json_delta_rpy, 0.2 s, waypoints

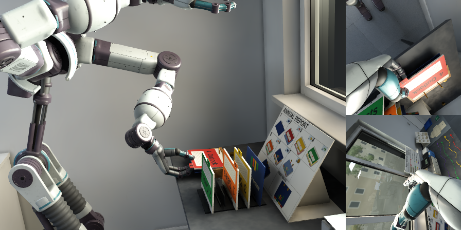R 626 -441 737, 95 30 -1, 27 -87 -41, 119, tips 21 -14 152, 30 130 154, 6 130 155. L 531 -80 66, 98 3 -21, 21 -9 97, 25, tips 21 -36 153, 33 -84 153, 9 -80 154. Base. Camera 396 -1630 740, 5 96 -28, 99 -9 -10

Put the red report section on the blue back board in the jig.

{"right": {"position": {"x": -0.3, "y": 0.2, "z": 0.2}, "rotation": {"roll": -0.3, "pitch": 0.0, "yaw": 0.0}, "thumb": {"thumb_x": -0.1, "thumb_y": 0.1, "thumb_z": 0.0}}, "left": {"position": {"x": -0.1, "y": 0.0, "z": 0.2}, "rotation": {"roll": 0.2, "pitch": -0.2, "yaw": 0.0}, "grip": 0.20, "thumb": {"thumb_x": 0.0, "thumb_y": -0.5, "thumb_z": 0.0}, "index": {"index_x": 1.0, "index_y": 3.2, "index_z": 1.0}, "middle": {"middle_x": -0.1, "middle_y": 0.9, "middle_z": -0.2}}, "base": {"forward": 0.2, "left": -0.1, "turn_left": 0.0}}
